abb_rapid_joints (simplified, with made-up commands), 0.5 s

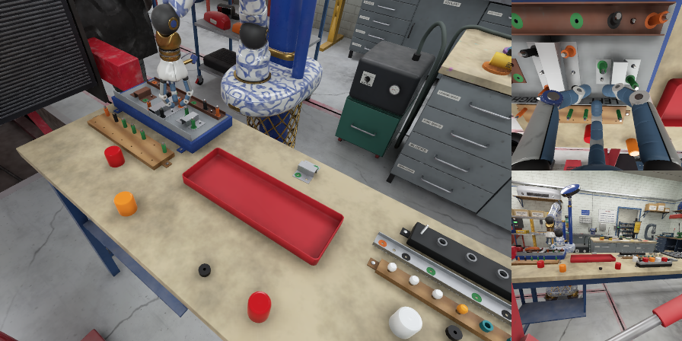R joints -19 17 -22 112 6 52 -66, 470 -5 73, 2 -3 -100, 50 86 -1, 21, tips 0 -19 147, 16 9 146, -16 9 146. Torso joints 539. Base. Camera 999 683 611, -58 -39 -71, -60 80 5
MoveAbsJ [-19.3,17.0,-22.4,111.8,6.4,51.6,-65.8], v10, fine, tool0;
g_MoveTo 20.9;
Set_thumb [0.0,-18.7,146.9];
Set_index [15.9,9.3,146.3];
Set_middle [-15.9,9.1,146.5];
Set_torso [539.2];
Set_base [0.0,0.0,0.0];

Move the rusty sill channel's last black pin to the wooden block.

MoveAbsJ [-23.9,4.0,-21.0,131.3,2.1,44.9,-58.2], v300, fine, tool0;
g_MoveTo 20.7;
Set_thumb [0.0,-18.6,146.9];
Set_index [15.3,8.7,146.7];
Set_middle [-16.0,9.1,146.4];
Set_base [0.0,-0.1,0.0];
